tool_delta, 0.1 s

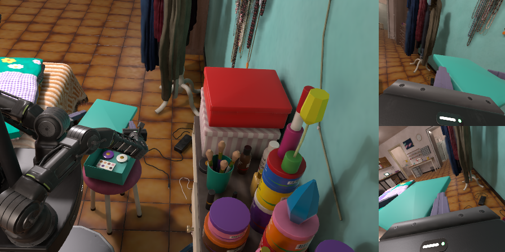R -194 1153 1323, -25 25 93, 97 13 22, 0. L -442 1154 1386, 63 14 76, 77 -7 -63, 0. Camera 1982, 5 65 76, 100 -8 0

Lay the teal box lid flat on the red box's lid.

R504490505503500500501 L505509504497501500500
